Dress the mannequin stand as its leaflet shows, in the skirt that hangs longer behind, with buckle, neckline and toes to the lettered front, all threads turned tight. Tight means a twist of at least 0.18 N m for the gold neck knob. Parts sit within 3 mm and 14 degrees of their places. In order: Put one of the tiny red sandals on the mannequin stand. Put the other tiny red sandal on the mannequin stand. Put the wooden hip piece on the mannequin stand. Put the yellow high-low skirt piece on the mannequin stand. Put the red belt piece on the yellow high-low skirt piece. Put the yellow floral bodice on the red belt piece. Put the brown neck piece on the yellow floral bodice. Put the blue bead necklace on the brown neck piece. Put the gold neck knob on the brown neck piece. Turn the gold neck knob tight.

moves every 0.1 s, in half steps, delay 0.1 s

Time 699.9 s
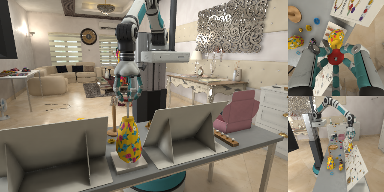C514 R482542418500600500486500401042t500471646i530490647m516522647r482524647l472491647e506425502

R501542503
R499544502500500500500
R499544502
R500542504
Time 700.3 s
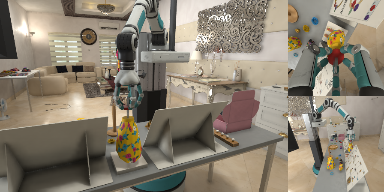C514 R482552418500600500486500401042t500471646i530490647m516522647r482524647l472491647e505431499

R501538503
R501530503
R501516503t500504499i493501498m496496497l507503497
hold
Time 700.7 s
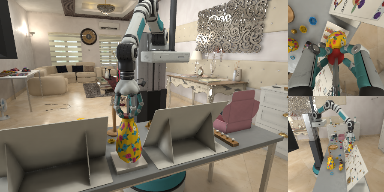C514 R482560418500600500486500401042t500471646i530490647m516522647r482524647l472491647e504436497

hold
Rt500503499i495501499m498497499r503495498l505503498
Rt500501500i498500500m499499500r501498500l502501500
Rt500499500i501500500m500501500r499500500l499500500
Rr499501500
Rt500499500m500501500
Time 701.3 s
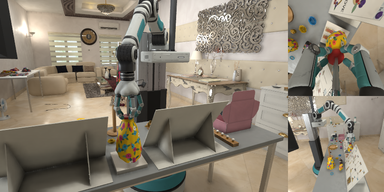C514 R482561418500600500486500401043t500470647i530490647m516522647r482525647l471490647e504437497

Rt500499500i501499500m501501500r499501500l499500500
Rt500497500i503499500m502502500r498502500l497499500
Rt500494500i506498500m505507500r496505500l493498500
Rt500494500
Ri502500499m504505500
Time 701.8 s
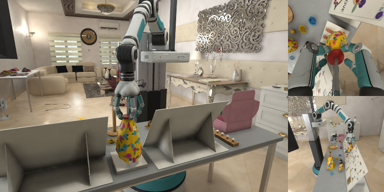C514 R482561418500600500486500401054t500464647i535488647m519527646r479529647l466489647e504437497

Rl499500499
hold
R501494503r500500499
R501476503
R501454503
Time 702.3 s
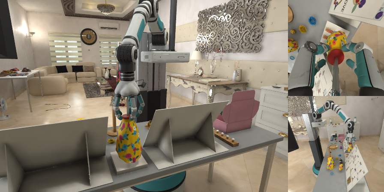C514 R482561418500600500486500401060t500462647i536488646m522531646r477531647l464488646e504436497

R501430503
R501412503
R501408503
R501416503
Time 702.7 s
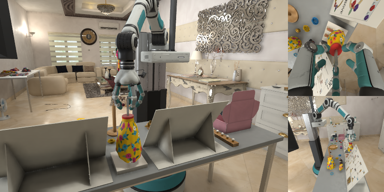C514 R482547418500600500486500401060t500462647i536488646m522531646r477530646l464488646e505428500

R499438502
R499460502
R499480502
hold
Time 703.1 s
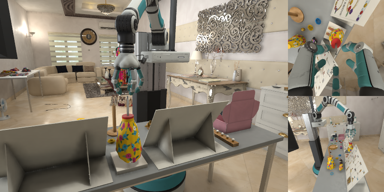C514 R482533418500600500486500401060t500462647i536488646m522531646r477530646l464488646e506421504

hold
hold
B499498500
B496490500
